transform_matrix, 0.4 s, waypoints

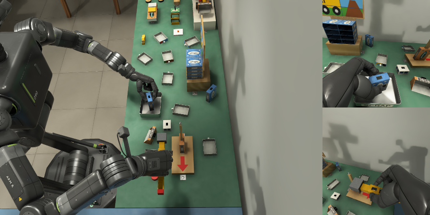R 557 -273 265, 0 59 -81, 100 1 0, 8, tips 16 30 124, 15 62 125, 6 45 63, -10 43 56, -22 42 51. L 472 110 61, 17 -63 -76, -97 -26 0, 16, tips 15 -31 124, 24 -62 125, 6 -62 126, -10 -43 56, -22 -42 51. Base. Camera 650 -723 1143, -9 58 -81, 100 3 -9
right matrix: -0.006 1.000 -0.001 0.557 0.808 0.005 0.589 -0.273 0.589 0.003 -0.808 0.265; gripper: 0.008; thumb: 0.016 0.030 0.124; index: 0.015 0.062 0.125; middle: 0.006 0.045 0.063; ring: -0.010 0.043 0.056; little: -0.022 0.042 0.051
left matrix: 0.197 -0.965 0.171 0.472 -0.730 -0.261 -0.632 0.110 0.655 0.000 -0.756 0.061; gripper: 0.016; thumb: 0.015 -0.031 0.124; index: 0.024 -0.062 0.125; middle: 0.006 -0.062 0.126; ring: -0.010 -0.043 0.056; little: -0.022 -0.042 0.051
base: 0.000 0.000 0.000

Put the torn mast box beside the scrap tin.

right matrix: -0.006 1.000 -0.001 0.556 0.808 0.006 0.589 -0.273 0.589 0.003 -0.808 0.265; gripper: 0.000; thumb: 0.016 0.044 0.120; index: 0.018 0.047 0.121; middle: 0.006 0.045 0.062; little: -0.022 0.042 0.050
left matrix: 0.197 -0.965 0.171 0.472 -0.729 -0.261 -0.632 0.110 0.655 0.000 -0.756 0.056; gripper: 0.001; thumb: 0.015 -0.040 0.122; index: 0.023 -0.058 0.124; middle: 0.006 -0.056 0.124; little: -0.021 -0.042 0.051
